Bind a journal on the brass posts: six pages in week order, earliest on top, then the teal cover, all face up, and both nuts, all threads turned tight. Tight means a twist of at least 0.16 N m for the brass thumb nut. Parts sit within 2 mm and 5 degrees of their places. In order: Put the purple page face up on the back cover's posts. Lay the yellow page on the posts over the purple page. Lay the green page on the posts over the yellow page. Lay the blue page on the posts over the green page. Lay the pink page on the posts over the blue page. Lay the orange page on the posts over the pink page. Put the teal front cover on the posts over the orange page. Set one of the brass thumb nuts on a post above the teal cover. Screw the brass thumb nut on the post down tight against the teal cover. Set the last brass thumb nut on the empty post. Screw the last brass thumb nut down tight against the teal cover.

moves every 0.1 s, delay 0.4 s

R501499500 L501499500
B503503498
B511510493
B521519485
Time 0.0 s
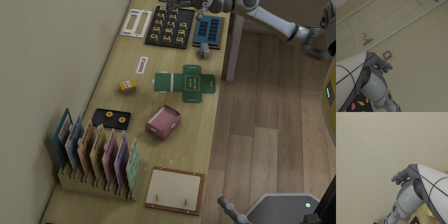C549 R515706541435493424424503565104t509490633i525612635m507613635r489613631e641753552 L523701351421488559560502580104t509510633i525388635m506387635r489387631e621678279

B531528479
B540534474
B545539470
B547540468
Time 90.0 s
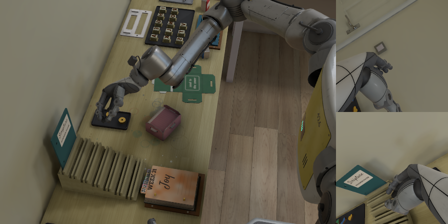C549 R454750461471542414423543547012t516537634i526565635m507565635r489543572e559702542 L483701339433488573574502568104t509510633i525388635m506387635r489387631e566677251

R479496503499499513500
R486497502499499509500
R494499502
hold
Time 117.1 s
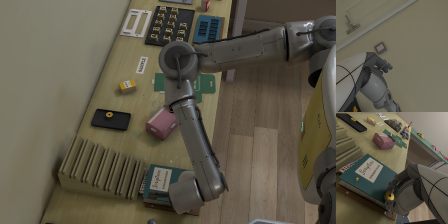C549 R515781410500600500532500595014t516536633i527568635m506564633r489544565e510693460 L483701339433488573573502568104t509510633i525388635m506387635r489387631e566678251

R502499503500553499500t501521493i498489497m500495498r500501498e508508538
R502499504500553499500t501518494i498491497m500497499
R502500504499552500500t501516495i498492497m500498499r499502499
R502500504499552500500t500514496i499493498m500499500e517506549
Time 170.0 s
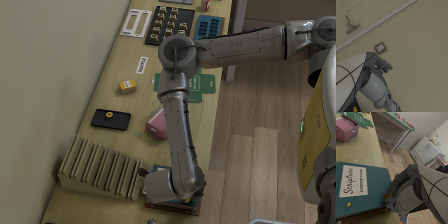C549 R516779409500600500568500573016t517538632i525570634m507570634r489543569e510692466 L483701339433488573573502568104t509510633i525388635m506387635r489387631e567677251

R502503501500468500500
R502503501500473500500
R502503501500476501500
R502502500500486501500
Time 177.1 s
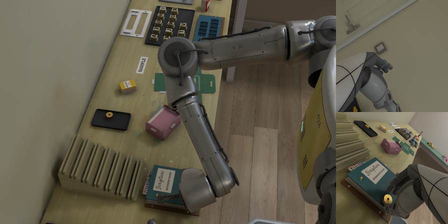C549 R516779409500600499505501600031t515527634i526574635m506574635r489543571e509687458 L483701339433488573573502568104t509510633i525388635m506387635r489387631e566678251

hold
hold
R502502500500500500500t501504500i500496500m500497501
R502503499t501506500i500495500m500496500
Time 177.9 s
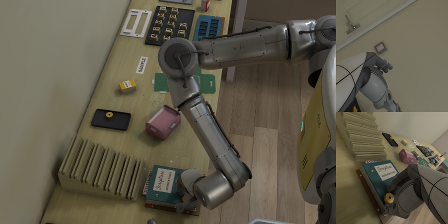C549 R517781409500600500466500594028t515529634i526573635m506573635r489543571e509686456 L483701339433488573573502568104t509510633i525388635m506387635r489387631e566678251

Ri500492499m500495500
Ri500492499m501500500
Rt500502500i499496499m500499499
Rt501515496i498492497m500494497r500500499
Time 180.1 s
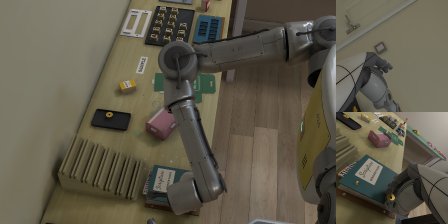C549 R516782409500600501530499595013t516535634i527562635m507566635r489546560e510692459 L483701339433488573573502568104t509510633i525388635m506387635r489387631e566678251

R502501500500513500500t503531486m499481491
R502501500500516500500t503531487
R502501500499518500500t504531487i495487495
R502501501499518500500t504531487
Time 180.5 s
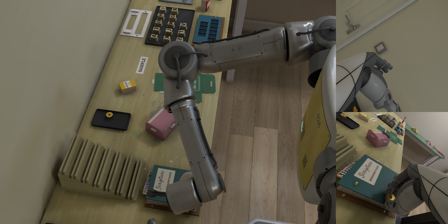C549 R516782409500600500533500594013t516535634i528562635m507566635r489547560e510692460 L483701339433488573573502568104t509510633i525388635m506387635r489387631e566678251

R502501500499512500500t504531487
Rt504532487i496488495
Rt504532486
Rt504532486m497479490
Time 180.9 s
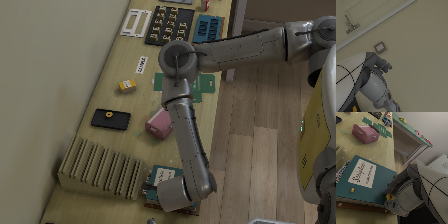C549 R516782409500600500553500585014t516534634i527561635m509567635r489547560e511694462 L483701339433488573574502568104t509510633i525388635m506387635r489387631e566678251

Rt503525491i497491496m497484493
Rt501509498i499497499m499494498
Rt500499500i500501500m501500500
Rm501501500
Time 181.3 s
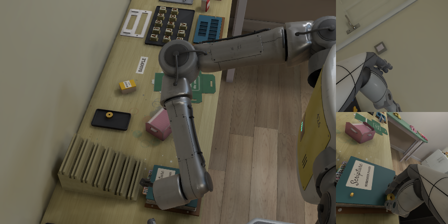C549 R516782409500600500558500582014t516534634i527561635m509567635r489547560e511694463 L483701339433488573574502568104t509510633i525388635m506387635r489387631e567677251

Rt500499500i500501500m501501500
Ri499502500
Rt500497500i499504500m501502500
Rt499495500i500510500m500506500r500498503
Rt499495500i499514500m499508500r500497507
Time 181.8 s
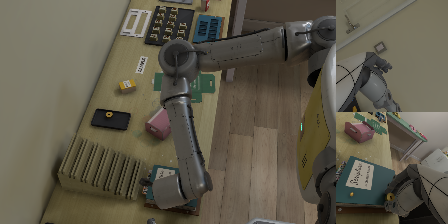C549 R516782409500600500558500581017t516533634i528562635m508569635r489547560e511694463 L483701339433488573574502568104t509510633i525388635m506387635r489387631e567677251

Ri498514500r500497507
Rt500499500i498510501m498505501r500498507
Ri497506501m498503501
Ri498503501r500500503
R502500502i499502501m499501501
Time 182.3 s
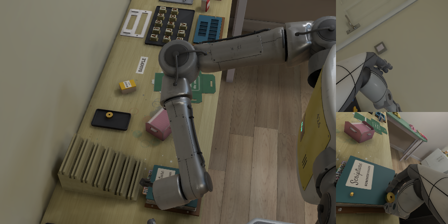C549 R516782409500600500558500581025t515529634i527568635m509572635r489546562e511695463 L483701339433488573573502568104t509510633i525388635m506387635r489387631e567677251

R502499502500499500500i500501500
R502497501500491500500i500500501r500500501
R501495501500480500500i501498500m500499500
R501494500500466500500i501496500m501497499e498488487
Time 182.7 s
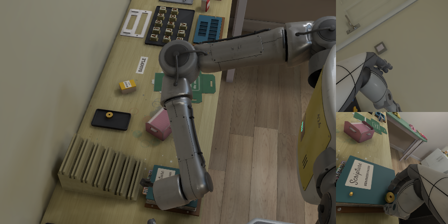C549 R516782409500600500559500581035t515527634i524578635m506578635r489543570e511695463 L483701339433488573573502568104t509510633i525388635m506387635r489387631e567678251

R502495500500457500500i501496499m501496499e497483485
R502496500500458501500i501497500
R502497501500463501500
R501501501500469500500
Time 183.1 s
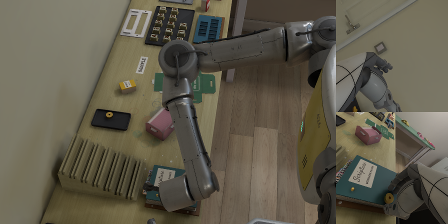C549 R516780409500600500541500591035t515527634i524578636m506578636r489543571e510693462 L483701339433488573574502568104t509510633i525388635m506387635r489387631e566678251

R501506501500475500500
R501505501500486500500
R502502501
hold
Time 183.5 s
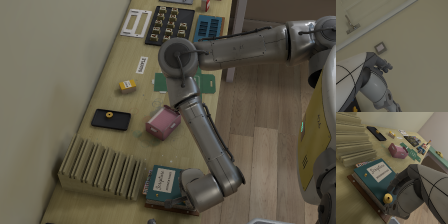C549 R516779409500600500489500599031t515527634i526574635m507574635r489543571e509687457 L483701339433488573573502568104t509510633i525388635m506387635r489387631e566678251

hold
R501501500499500501500t500501500i500498500m500499500
R501502500t501504500i500494500m500496500
hold
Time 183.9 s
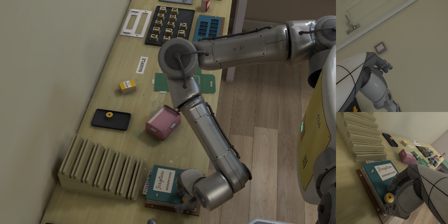C549 R517781409500600500466500594031t515527634i526574636m507574635r489543571e509686456 L483701339433488573573502568104t509510633i525388635m506387635r489387631e566678251

Rt501504500i500494499m500496500
Rt501504500i500493499m500496500
Rm500496500
Rt501503500i499500500m500496500
R501501500t500499500i499501500m500495500
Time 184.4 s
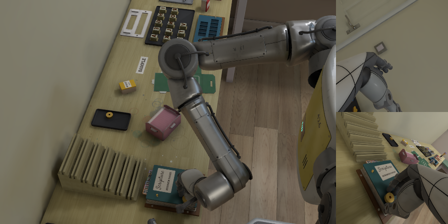C549 R516781409499600500466500594025t515530634i526571636m507571635r489543571e509686456 L483701339433488573574502568104t509510633i525388635m506387635r489387631e566678251

Rt500505499i499496499m500498499
Rt502518494i499489497m500492496r500500497
Rt503530488i498483494m499487493
Rt503532487i497482494m499486493r500500497
Rt503531487m499486494r500500497
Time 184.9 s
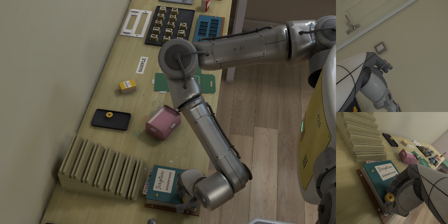C549 R516781409499600500466500594019t516532634i525568635m507567636r489543571e509686456 L483701339433488573573502568104t509510633i525388635m506387635r489387631e566678251

Rt503530487r500500497
R501501501499502500500t503530487r500500497
R501501501499511499500t503530487r500501497
R501501500500522499500t503530487m500486493r500501497
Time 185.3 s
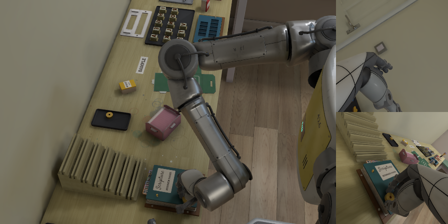C549 R516782409499600500466500594014t516535634i526566635m506565634r489543568e509686456 L483701339433488573573502568104t509510633i525388635m506387635r489387631e566678251

R501501500500530500500t503531487r500501497
R501501500499535500500t503531487r500501497
R501501500499534499500t503531487
R501501501500529499500t503531487r500501499
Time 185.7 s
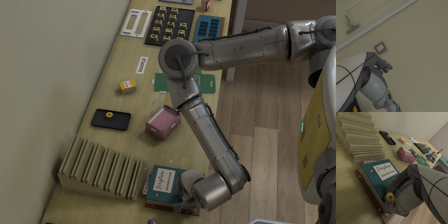C549 R516782409499600500471500596014t516535634i526566635m506565635r489544565e509687456 L483701339433488573573502568104t509510633i525388635m506387635r489387631e566678251

R503501500500518499500t503530487i497487495m498483492r500502499
Rt503531487m498482492
R504500500499502500500t502531487
Rt502530487
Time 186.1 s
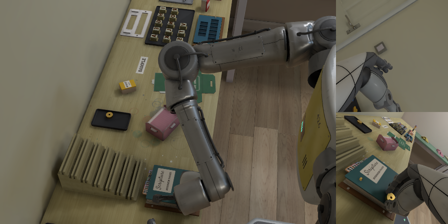C549 R516782409499600500516500599014t516535634i526564635m507567635r489545561e510691458 L483701339433488573573502568104t509510633i525388635m506387635r489387631e566678251

Rt502530487
Rt501524491i498492497m500486494
Rt500508498i499497499m500495498
Rt500499500i500501500m499500500
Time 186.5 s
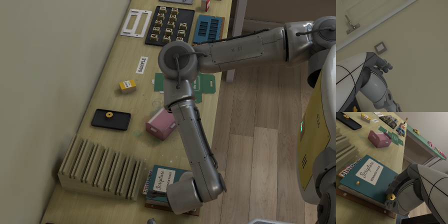C549 R516782409499600500530500595014t516535634i526563635m506568635r489547560e510692460 L483701339433488573574502568104t509510633i525388635m506387635r489387631e567677251

Rm499500500
Ri500501500m500501500
Rt500500499
Rt500498500i499503500m500503500
Rt499494500i500509500m500507500r500498503
Ri500510500m501508500r500497507
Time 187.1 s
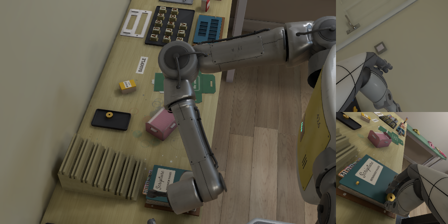C549 R516782409499600500530500595018t516533634i527565635m506569635r489547560e510692460 L483701339433488573573502568104t509510633i525388635m506387635r489387631e567677251

Ri499510500m501507500r500497507
Ri499508500m501505500r500498507
R501500501i499505501m501503501e503513505
Rr500500503e505521508
Ri500499501m500499501e506523508
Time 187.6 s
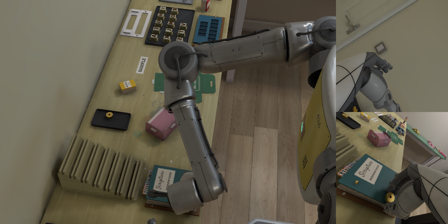C549 R516782409500600500531500595030t515528634i526572635m506576635r489544565e510692460 L483701339433488573573502568104t509510633i525388635m506387635r489387631e567678251

Ri500498500m500498500r500500501
R501499500i500498500m500498500
R501494500i500498500m500498500
R501487501i500498500
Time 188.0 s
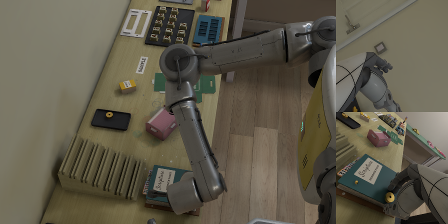C549 R516782409500600500531500595035t515527634i525577635m507579635r489543570e511697462 L483701339433488573574502568104t509510633i525388635m506387635r489387631e566678251

R498478504500505500500m500498500
R495471508500511500500m500498500
R489475519500522500500m500498500
R482484529500533500500
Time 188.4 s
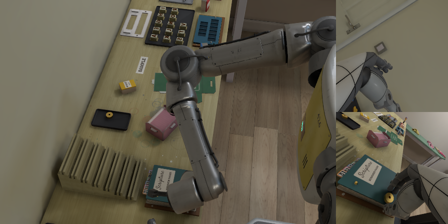C549 R516780409500600500531500595033t515527634i525575635m507576635r489543571e512699463 L483701339433488573574502568104t509510633i525388635m506387635r489387631e567678251

R476491537500543500500
R473495541500550499500
R473497542499553499500
R473498542499553500500
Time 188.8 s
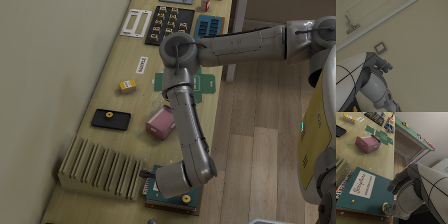C549 R513770414499600500552500585031t515527634i525574635m507574635r489543571e511694469 L483701339433488573574502568104t509510633i525388635m506387635r489387631e566678251

R473498542500553500500
R473499542500553500500e521500545
R473500542500553500500e524496545
R473501541500553500500e526498542
